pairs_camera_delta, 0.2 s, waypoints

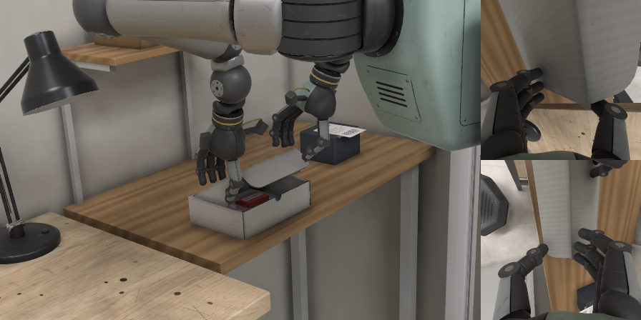R 117 -28 1525, -32 86 40, -71 -50 49, 40, tips 0 -30 145, 23 36 146, 0 28 146, -23 29 146. L -38 52 1474, -9 83 55, 48 52 -71, 55, tips 0 37 145, 23 -37 147, 0 -36 146, -23 -36 146. Base. Camera 616, -6 -95 -32

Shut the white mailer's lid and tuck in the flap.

R: position x=-25 y=+21 z=-14 rotation rx=-1.8 ry=+3.2 rz=+3.1 grip=-2 thumb thumb_x=+0 thumb_y=+0 thumb_z=+0 index index_x=+0 index_y=-3 index_z=+0 middle middle_x=+0 middle_y=+0 middle_z=+0 ring ring_x=+0 ring_y=+0 ring_z=+0 | L: position x=-2 y=+2 z=+1 rotation rx=-0.1 ry=+0.1 rz=-0.2 grip=+1 thumb thumb_x=+0 thumb_y=-1 thumb_z=+0 index index_x=+0 index_y=+3 index_z=-1 middle middle_x=+0 middle_y=+0 middle_z=+0 ring ring_x=+0 ring_y=+0 ring_z=+0 | base forward=+0 left=+0 turn_left=+0.0
